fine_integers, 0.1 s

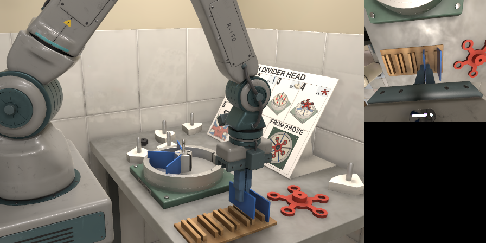R 453 -125 884, 0 0 -100, 100 0 0, 3. Base. Camera 23 -659 1257, 45 84 -30, 88 -47 0
45270,-12477,88419,-22151,-22258,62,270,0,0,0

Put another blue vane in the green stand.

45266,-9512,91464,-21416,-22965,56,0,-2,1,2
